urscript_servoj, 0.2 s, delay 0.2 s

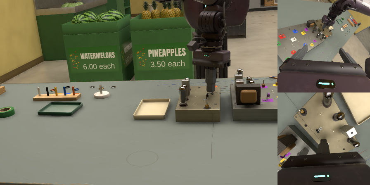R joints 100 9 -117 53 -75 19 -1, 630 -121 65, 5 -5 -100, -69 -72 0, 0. L joints 86 73 -69 102 -63 39 -91, 516 207 266, 19 -79 -59, -77 -49 41, 110. Torso joints 657. Camera 1713 -299 422, -95 -5 -31, -2 100 -9
servoj([1.7519, 0.1565, -2.0372, 0.9319, -1.3127, 0.3299, -0.0175]) # right
rq_move(255) # right
servoj([1.5070, 1.2723, -1.2015, 1.7748, -1.1044, 0.6757, -1.5886]) # left
rq_move(0) # left
set_torso([0.657])

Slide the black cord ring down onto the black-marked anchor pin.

servoj([1.7371, 0.1612, -2.0364, 0.9416, -1.2998, 0.3147, -0.0088]) # right
servoj([1.5068, 1.2721, -1.2018, 1.7739, -1.1045, 0.6760, -1.5892]) # left
